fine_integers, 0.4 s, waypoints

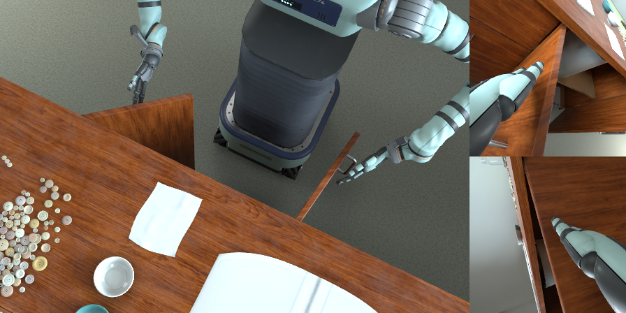R 405 -315 755, 53 62 57, 77 -9 -63, 26, tips 47 87 62, 23 121 81, 4 130 85. L 340 266 746, -6 -98 -17, -82 -5 57, 25, tips 46 -87 62, 23 -120 81, 4 -129 85. Camera 981 136 2067, -34 -10 -93, -43 90 6
40533,-31529,75536,-10391,50,-12898,2550,4701,8714,6231,2277,12094,8111,372,12953,8528,34026,26648,74643,15606,-8634,6529,2502,4646,-8698,6247,2274,-12004,8106,384,-12918,8548

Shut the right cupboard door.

46574,-27997,75819,-9920,1398,-13401,2512,4708,8709,6232,2279,12092,8114,345,12929,8504,34035,26642,74642,15611,-8635,6528,2451,4699,-8689,6298,2269,-12006,8102,371,-12856,8599
